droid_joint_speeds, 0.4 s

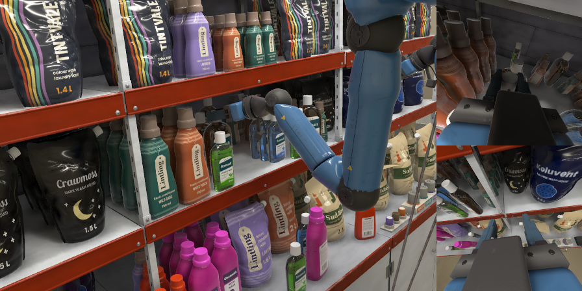R joints 13 16 137 32 -105 -18, 546 -209 569, 72 35 -60, 44 -90 0, 57. L joints 18 -1 133 -23 -58 17, 529 443 556, 77 60 -21, 62 -79 0, 32. Torso joints 819. Base. Camera -627 782 810, 92 -27 -28, -31 -95 -8

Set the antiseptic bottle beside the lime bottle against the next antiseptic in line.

[0.01, -0.01, 0.02, 0.01, -0.01, 0.00, 0.40, 0.02, 0.11, -0.22, -0.01, 0.11, 0.04, 0.76, 0.000, 0.000, 0.000, 0.000]
